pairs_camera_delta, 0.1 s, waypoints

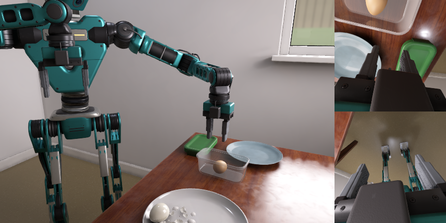R -284 -57 704, 0 96 28, -96 8 -28, 94. L 176 87 879, 1 96 28, -87 -14 48, 44. Camera 428, 0 -96 -28

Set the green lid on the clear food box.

R: position x=+0 y=+0 z=+0 | L: position x=-1 y=-10 z=+51 rotation rx=+0.0 ry=+2.9 rz=+0.6 grip=-3
